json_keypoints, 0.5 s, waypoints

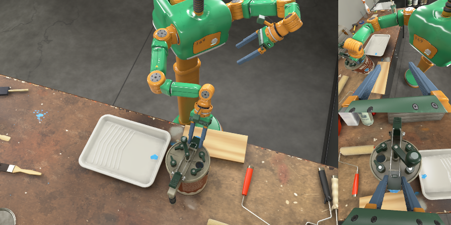R 495 -247 218, 37 -41 -83, -80 -60 -6, 37. L 317 45 421, -31 -68 -67, -87 48 -8, 80. Camera 1051 -520 1492, -49 16 -85, 42 90 -7
{"right": {"points": [450.3, -197.0, 318.0, 517.9, -229.4, 220.0, 472.3, -263.9, 216.7]}, "left": {"points": [353.3, 126.1, 501.4, 272.9, 68.8, 416.8, 360.4, 21.0, 425.2]}}

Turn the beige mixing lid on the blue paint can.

{"right": {"points": [489.8, -164.2, 318.6, 540.2, -218.9, 221.5, 495.1, -233.0, 217.6]}, "left": {"points": [352.9, 127.1, 501.2, 272.5, 69.6, 416.7, 359.9, 21.8, 425.3]}}
